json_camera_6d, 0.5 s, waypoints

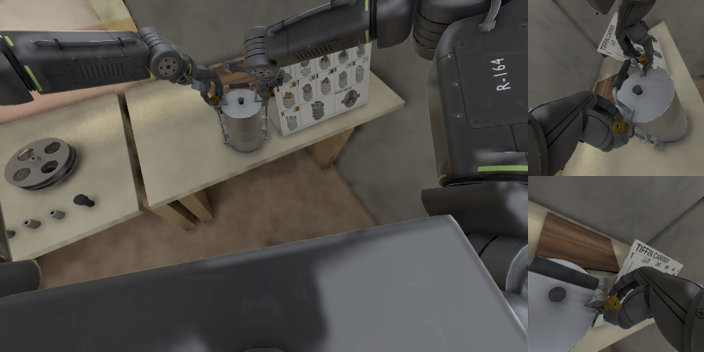R 8 -248 587, 0 46 89, 28 -85 44, 20, tips 12 23 104, 20 55 105, 5 56 106, -8 35 48, -18 35 44. L -149 -228 577, 0 46 89, -50 77 -39, 20, tips 13 -23 105, 20 -56 106, 5 -55 105, -8 -35 48, -18 -35 43. Base. Camera 617, 0 -46 -89
{"right": {"position": [0.008, -0.248, 0.587], "rotation": [-0.961, -0.247, 0.127, 0.278, -0.855, 0.439], "gripper": 0.020, "thumb": [0.012, 0.023, 0.104], "index": [0.020, 0.055, 0.105], "middle": [0.005, 0.056, 0.106], "ring": [-0.008, 0.035, 0.048], "little": [-0.018, 0.035, 0.044]}, "left": {"position": [-0.149, -0.228, 0.577], "rotation": [0.864, 0.446, -0.233, -0.503, 0.769, -0.394], "gripper": 0.020, "thumb": [0.013, -0.023, 0.105], "index": [0.020, -0.056, 0.106], "middle": [0.005, -0.055, 0.105], "ring": [-0.008, -0.035, 0.048], "little": [-0.018, -0.035, 0.043]}, "base": [0.000, 0.000, 0.000]}

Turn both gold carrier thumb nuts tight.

{"right": {"position": [0.008, -0.248, 0.587], "rotation": [-0.711, 0.625, -0.322, -0.703, -0.629, 0.332], "gripper": 0.023, "thumb": [0.012, 0.021, 0.103], "index": [0.020, 0.057, 0.105], "middle": [0.005, 0.058, 0.106], "ring": [-0.008, 0.034, 0.048], "little": [-0.018, 0.035, 0.044]}, "left": {"position": [-0.149, -0.228, 0.577], "rotation": [0.858, -0.456, 0.236, 0.513, 0.763, -0.392], "gripper": 0.025, "thumb": [0.014, -0.021, 0.105], "index": [0.019, -0.060, 0.105], "middle": [0.005, -0.058, 0.105], "ring": [-0.008, -0.034, 0.048], "little": [-0.018, -0.034, 0.044]}, "base": [0.000, 0.000, 0.000]}
